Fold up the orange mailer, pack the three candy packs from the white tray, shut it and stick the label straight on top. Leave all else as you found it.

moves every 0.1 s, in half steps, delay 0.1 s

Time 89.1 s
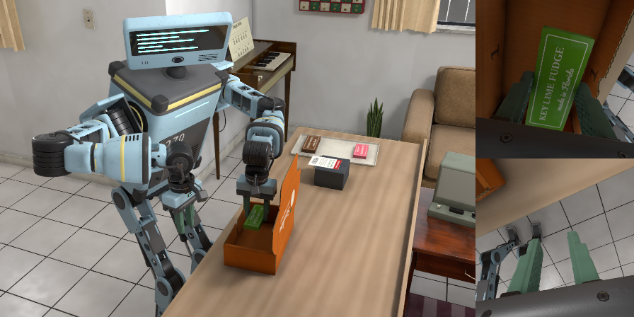C529 R460696512500600500445500416029e383635507 L510713542499600500405499532047e524657618

L502568502
L502576502
L502572502
L500556500
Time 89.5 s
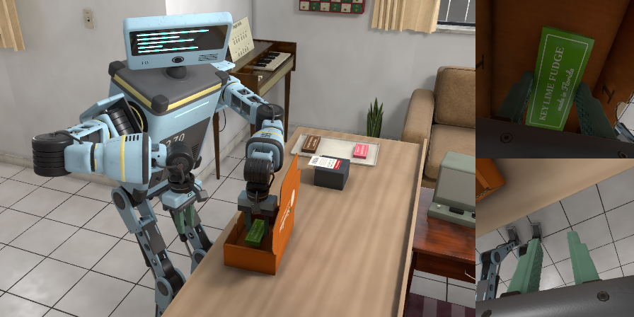C529 R460696512500600500445500416029e383635507 L510730543499600500405499532047e523665618

L500538500
L500526500
L500512500
L500512500500500500519
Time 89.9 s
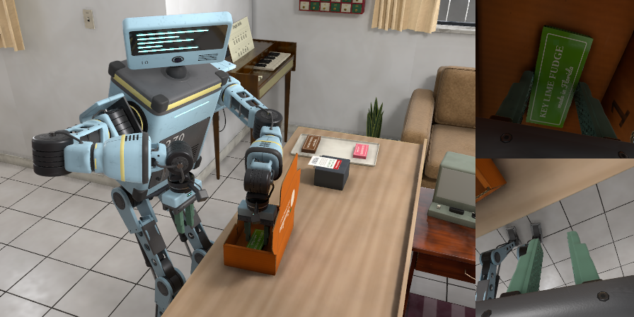C529 R460696512500600500445500416029e383635507 L510733543499600500405499532047e521668618

hold
hold
hold
hold
hold
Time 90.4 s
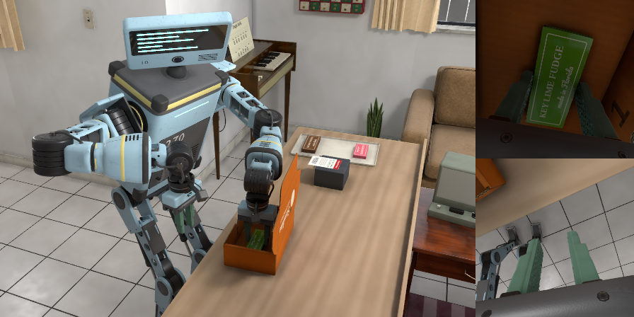C529 R460696512500600500445500416029e383635506 L510735543499600500405499532063e521669618

L500492500
L500466502
L500438500e513462501
L502414500e513448501
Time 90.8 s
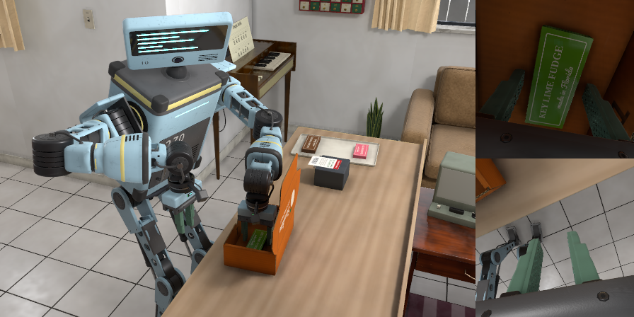C529 R460696512500600500445500416029e383635507 L510728543499600500405499532066e523665618

L502404508e518446508
L511416541
L523442577500500500503
L534470605
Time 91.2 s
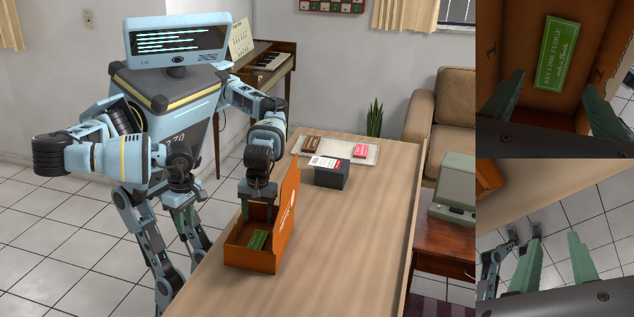C529 R460696512500600500445500416029e383635507 L512711549500600500405500532066e533656626

L537492621
L536500627e577500608
L536500627e566498612
L536502627e557500616
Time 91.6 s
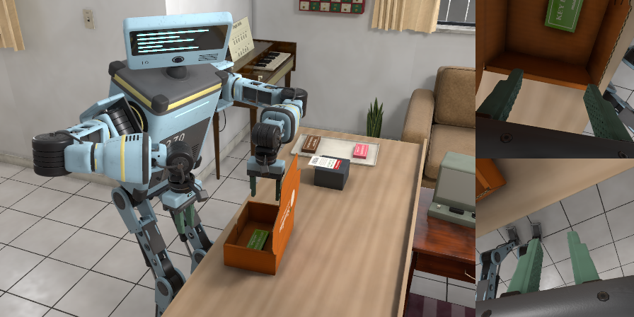C529 R460696512500600500445500416029e383635507 L520708575500600499405500532069e551655650

L536504627502500502503
L542502626
L547500621
L562502613
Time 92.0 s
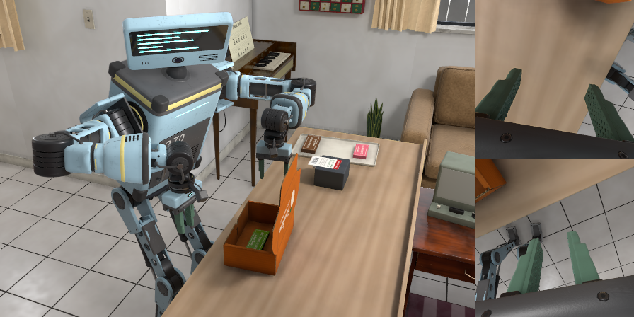C529 R460696512500600500445500416029e383635507 L529708602500600499405500532072e559656677

L577504606e502494627
L587504597e492492619
L594502592e484496610
L596504589e477498601
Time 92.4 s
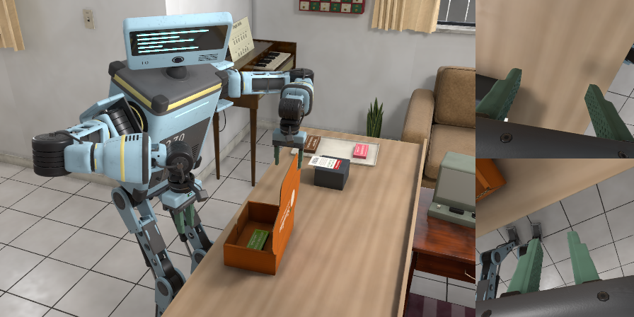C529 R460696512500600500445500416029e383635507 L549709628499600499405500532072e557655704

L596504589
L596502589
L596502589
L595502587
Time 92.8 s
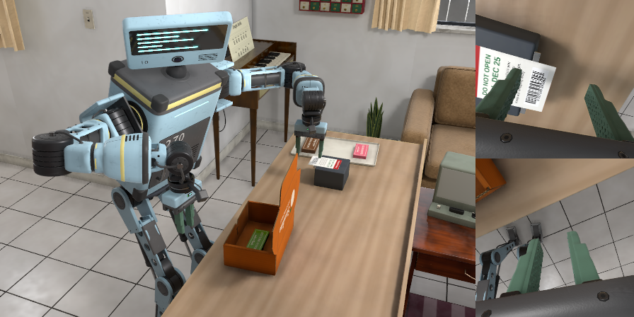C529 R460696512500600500445500416029e383635507 L570709648499600500405499532072e551655722

L593502588
L593502588
L596502589e485492526
L596502589
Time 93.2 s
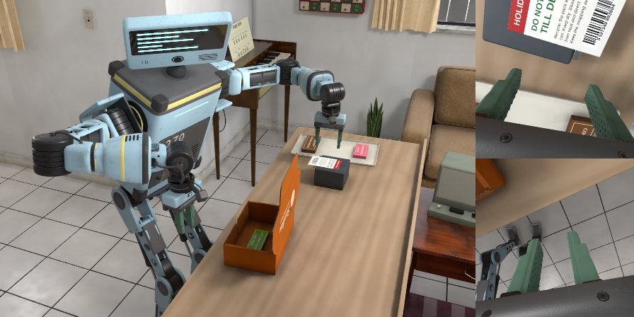C529 R460696512500600500445500416029e383635507 L591710668499600500405499532072e547655730

L595502587
L593504588
L593508586
L589518578
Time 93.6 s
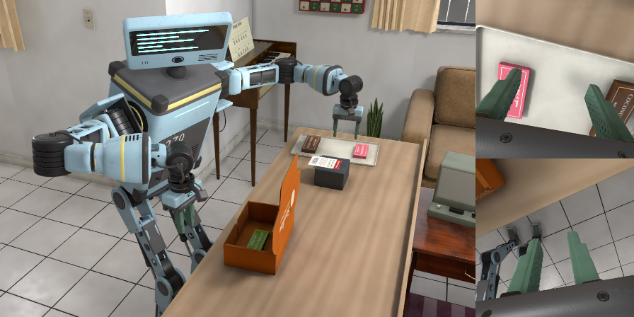C529 R460696512500600500445500416029e383635507 L609711686499600500405499532072e547655729

L581528570
L566532557e518506459
L548530542e516504462
L528518523
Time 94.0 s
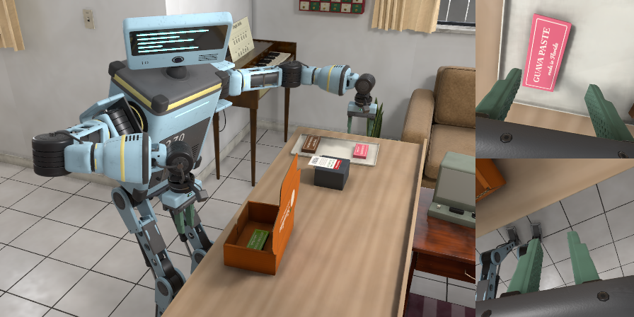C529 R460696512500600500445500416029e383635507 L626717702499600500405499532072e552657720

L509508504
hold
hold
hold
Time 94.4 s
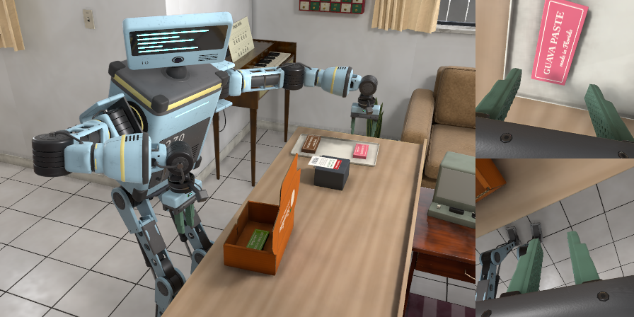C529 R460696512500600500445500416029e383635507 L627718703499600501405499532072e553657719

hold
L502500498
hold
hold
hold
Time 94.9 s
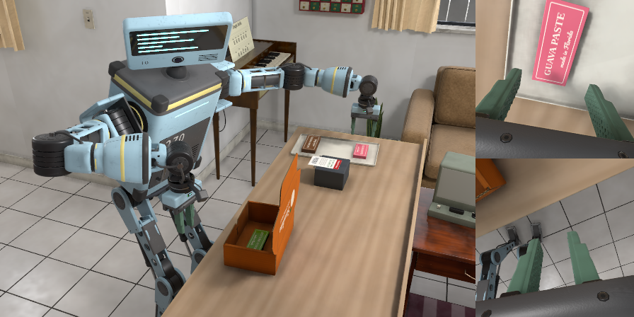C529 R460696512500600500445500416029e383635507 L627718702499600501405499532072e553657719

L498514490
L493530479
L492542473
L492548473500502498500
